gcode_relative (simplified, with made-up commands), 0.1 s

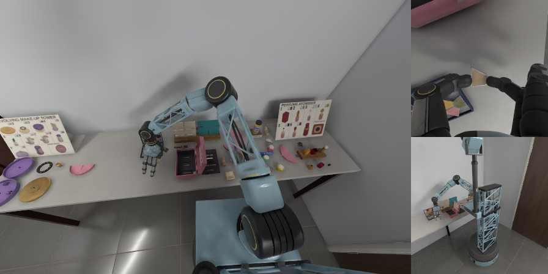R 511 515 850, -16 5 -99, -93 33 17, 28, tips 0 -27 158, 30 113 167, 0 24 160, -30 108 170. Base. Camera 16 200 1705, 63 -3 -78, -5 -100 0

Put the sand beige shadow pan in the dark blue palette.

G91 G1 X6.2 Y9.5 Z3.3 A0.0 B0.0 C8.1 S12.8
M100 (ring) 0.0 -1.4 0.5
